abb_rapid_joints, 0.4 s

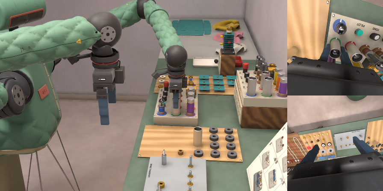R joints 15 118 5 116 124 -96 25, 509 -539 346, 0 0 -100, 0 100 0, 110. L joints 111 32 -107 112 -76 78 -107, 685 27 84, 0 0 -100, 5 100 0, 32. Torso joints 486. Base. Camera 676 -1408 793, -8 90 -42, 100 7 -3
T_ROB_R: MoveAbsJ [15.0,118.1,5.1,115.9,123.7,-95.6,25.1], vmax, fine, tool0;
T_ROB_R: g_MoveTo 110.0;
T_ROB_L: MoveAbsJ [110.6,31.8,-107.1,111.7,-76.3,78.1,-107.0], vmax, fine, tool0;
T_ROB_L: g_MoveTo 31.8;
Set_torso [486.5];
Set_base [0.0,0.0,0.0];

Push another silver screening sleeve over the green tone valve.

T_ROB_R: MoveAbsJ [15.4,118.0,4.9,116.1,123.7,-95.7,25.2], vmax, fine, tool0;
T_ROB_L: MoveAbsJ [110.8,31.7,-107.0,111.7,-76.2,78.3,-107.0], vmax, fine, tool0;
T_ROB_L: g_MoveTo 43.8;
Set_torso [487.3];
Set_base [0.0,0.1,0.0];
